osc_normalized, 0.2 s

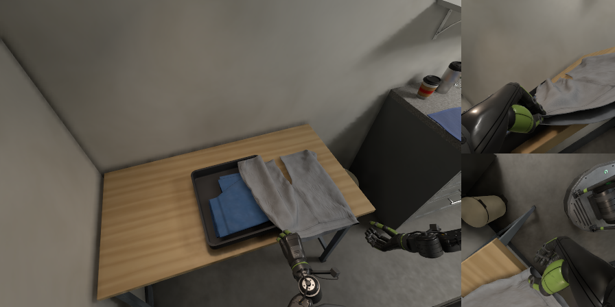R 394 -188 35, 91 27 -30, -29 -9 -95, 27, tips 15 26 124, 21 67 125, 4 68 125, -12 68 121, -28 70 109. L 440 177 82, 61 -6 -79, -79 6 -61, 0, tips 12 -43 123, 21 -49 125, 4 -52 127, -12 -47 122, -27 -49 109. Base. Camera 121 467 1029, 64 -16 -75, -28 -96 -4

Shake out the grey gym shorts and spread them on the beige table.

[-0.059, -0.018, 0.015, 0.000, 0.000, 0.000, 0.45, 0.000, 0.000, 0.000, 0.000, 0.000, 0.000, 0.000, 0.000, 0.000, 0.000, 0.000, 0.000, 0.000, 0.000, 0.000, -0.002, -0.001, 0.000, 0.000, 0.000, 0.000, 1.00, 0.000, 0.000, 0.000, 0.000, 0.000, 0.000, 0.000, 0.000, 0.000, 0.000, 0.000, 0.000, 0.000, 0.000, 0.000, 0.000, 0.000, 0.000]
